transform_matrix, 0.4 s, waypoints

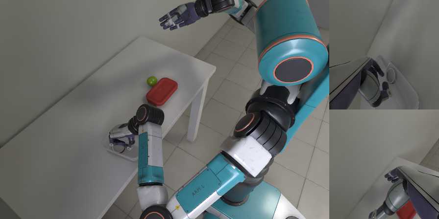R 527 -53 350, 54 75 -38, 61 -66 -43, 93, tips 15 -10 122, 21 103 119, 4 105 123, -13 105 119, -28 101 98. L 469 334 37, -7 40 -91, -98 -18 0, 3, tips 17 -32 104, 19 -64 104, 6 -36 86, -8 -30 75, -18 -32 68. Camera 102 567 802, 34 -50 -80, -83 -56 -1
right matrix: 0.573 0.615 0.542 0.527 -0.003 -0.660 0.752 -0.053 0.819 -0.433 -0.376 0.350; gripper: 0.093; thumb: 0.015 -0.010 0.122; index: 0.021 0.103 0.119; middle: 0.004 0.105 0.123; ring: -0.013 0.105 0.119; little: -0.028 0.101 0.098
left matrix: 0.161 -0.984 -0.070 0.469 -0.899 -0.176 0.401 0.334 -0.407 -0.002 -0.913 0.037; gripper: 0.003; thumb: 0.017 -0.032 0.104; index: 0.019 -0.064 0.104; middle: 0.006 -0.036 0.086; ring: -0.008 -0.030 0.075; little: -0.018 -0.032 0.068

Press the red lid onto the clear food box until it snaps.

left matrix: 0.147 -0.987 -0.057 0.475 -0.937 -0.158 0.312 0.291 -0.317 0.008 -0.948 0.108; thumb: 0.018 -0.032 0.104; index: 0.019 -0.063 0.105; middle: 0.006 -0.037 0.087; ring: -0.008 -0.031 0.077; little: -0.018 -0.033 0.070
